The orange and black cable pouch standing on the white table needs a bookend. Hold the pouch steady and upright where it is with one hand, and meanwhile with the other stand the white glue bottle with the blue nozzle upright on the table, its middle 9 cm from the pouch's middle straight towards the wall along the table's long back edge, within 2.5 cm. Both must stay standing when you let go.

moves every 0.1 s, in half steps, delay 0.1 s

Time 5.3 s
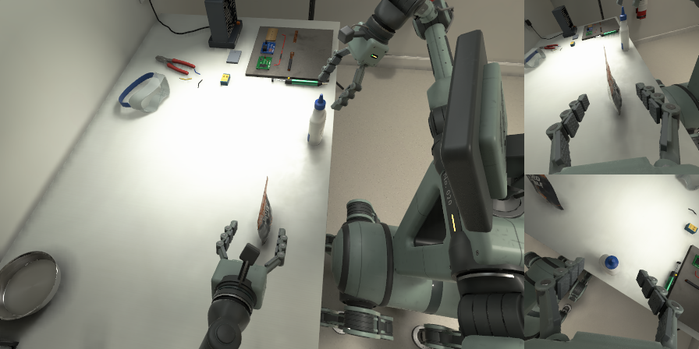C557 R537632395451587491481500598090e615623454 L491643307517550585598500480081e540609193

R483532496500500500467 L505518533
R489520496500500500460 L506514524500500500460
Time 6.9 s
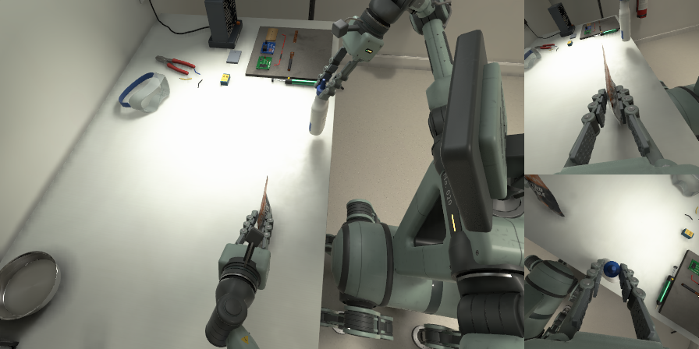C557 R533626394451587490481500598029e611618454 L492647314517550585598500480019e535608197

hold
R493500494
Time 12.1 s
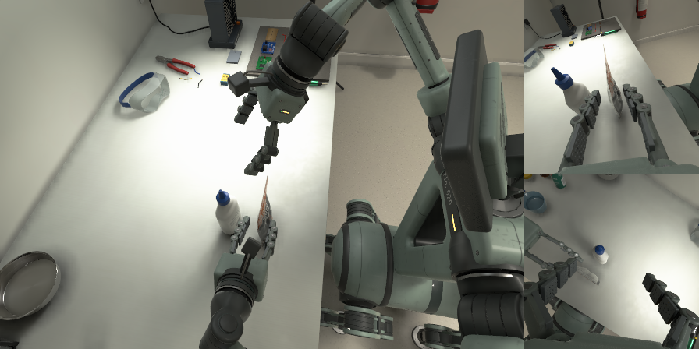C557 R486611338450586490481500598116e561576414 L491643308517550585598500480044e539609194

L487444429500500500540
L486440432500500500540
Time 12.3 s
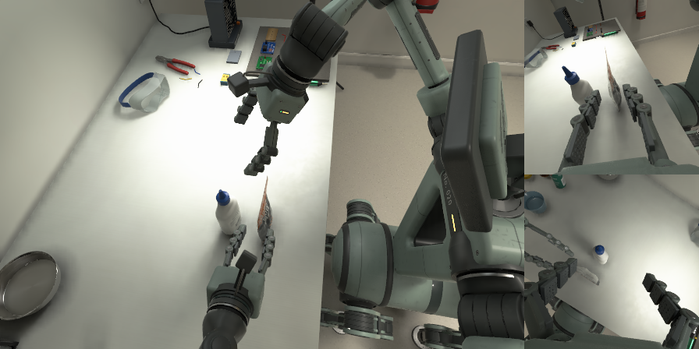C557 R486611338450586490481500598116e561576414 L490638300517550585598500480044e542609191

L488446442500502500540
L491462460499502498540
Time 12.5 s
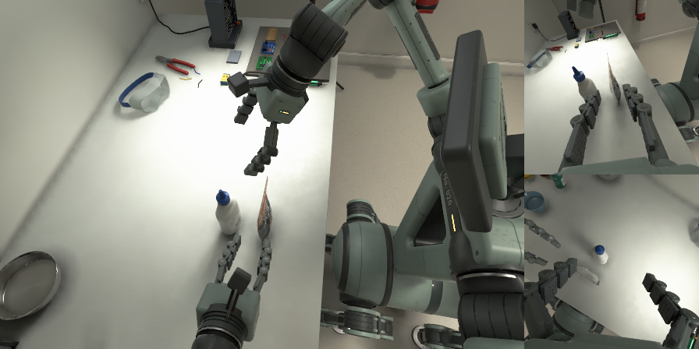C557 R486611337450586490481500598116e561576414 L488631293517550585598500481047e545610189

L495478478499500498540
L499492492500500500540
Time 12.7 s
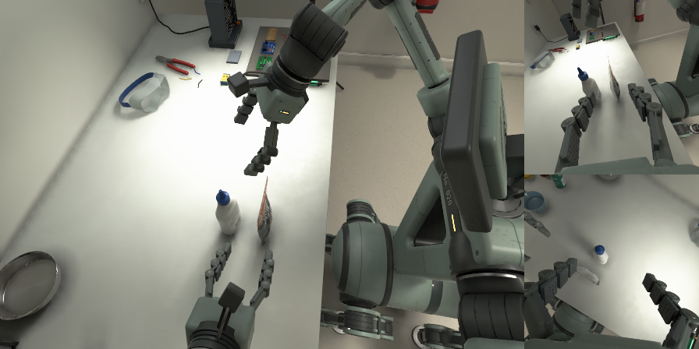C557 R486611337450586490481500598116e561576414 L487627288517550585598500480070e546610189

L499498498500500500532
hold
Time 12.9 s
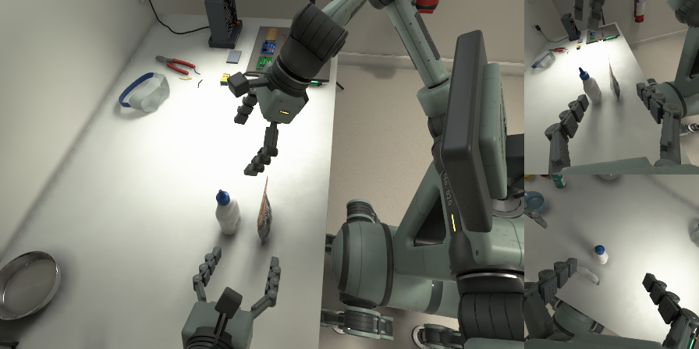C557 R486611337450586490481500598116e561576414 L487626287517550585598500480097e546610189

hold
hold
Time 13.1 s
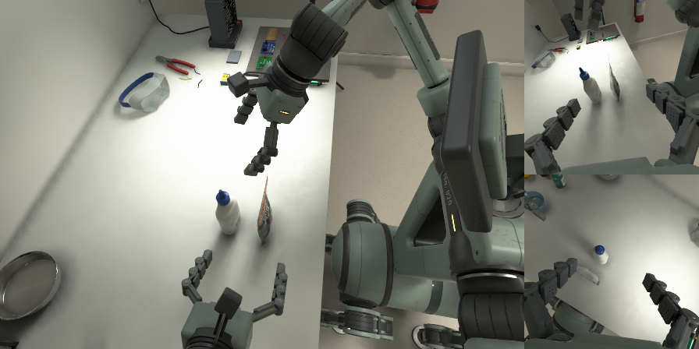C557 R486611337450586490481500598116e561576414 L487626287517550585598499480116e546610189

hold
hold
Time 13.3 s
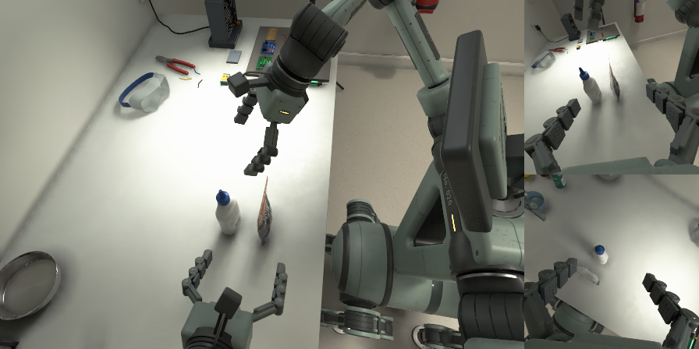C557 R486611337450586490481500598116e561576414 L487626287517550585598499480116e546609189

hold
hold
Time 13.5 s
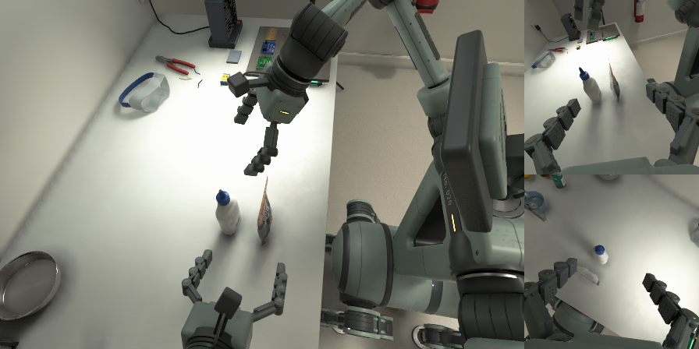C557 R486611337450586490481500598116e561576414 L487626287517550585598499480116e546609189

hold
hold
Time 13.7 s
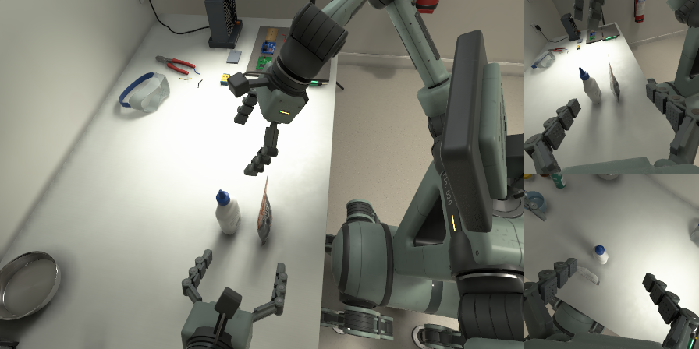C557 R486611337450586490481500598116e561576414 L487626287517550585598499480116e546609189

hold
hold
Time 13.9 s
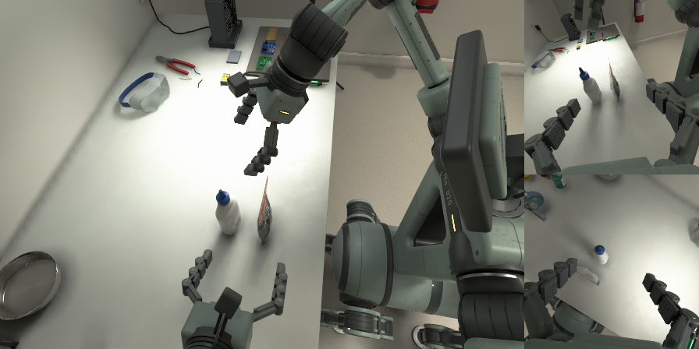C557 R486611337450586490481500598116e561576414 L487626287517550585598499480116e546609189

done
